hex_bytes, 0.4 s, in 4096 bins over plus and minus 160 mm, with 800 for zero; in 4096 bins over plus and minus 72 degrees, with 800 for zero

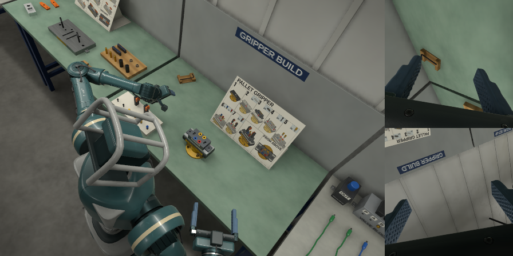R 165 830 273, 10 7 99, -99 -8 11, 110. L -10 1068 923, 40 75 53, -82 55 -16, 72. Base. Camera 1253, 9 82 57, 99 -11 0

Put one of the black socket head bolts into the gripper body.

80080080080080080000080080080080080080058974C4F3981
